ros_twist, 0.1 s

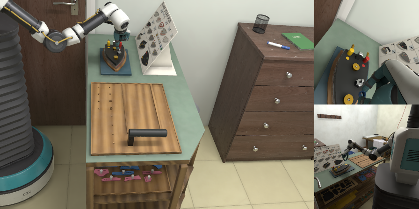R 574 -315 136, -1 1 -100, 72 70 1, 2, tips 15 34 124, 16 58 126, 6 45 64, -10 42 57, -22 42 52. Base. Camera -380 -1543 979, 58 54 -61, 74 -66 13

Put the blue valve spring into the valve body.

twist: {linear: {x: 0.092, y: 0.076, z: -0.005}, angular: {x: 0.05, y: -0.05, z: -0.22}}
gripper: {position: 0.000}
thumb: {thumb_x: 0.000, thumb_y: 0.000, thumb_z: 0.000}
index: {index_x: 0.000, index_y: 0.000, index_z: 0.000}
middle: {middle_x: 0.000, middle_y: 0.000, middle_z: 0.000}
ring: {ring_x: 0.000, ring_y: 0.000, ring_z: 0.000}
little: {little_x: 0.000, little_y: 0.000, little_z: 0.000}
cmd_vel: {linear: {x: 0.000, y: 0.000}, angular: {z: 0.00}}
